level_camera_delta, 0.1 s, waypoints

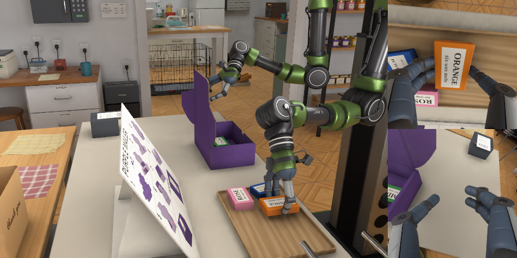R 59 383 1406, -75 61 -25, -50 -27 82, 44, tips 0 -32 146, 12 30 147, -12 30 147. L 218 510 787, 0 100 0, 20 0 -98, 53, tips 0 35 145, 12 -35 146, -12 -35 146. Base. Camera 545, 0 36 93, 100 1 0

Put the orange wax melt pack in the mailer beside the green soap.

R500500501500501499499t500500500i500499500m500499500 L501452500500499501486t500485497i500513498m500513498 B500500500
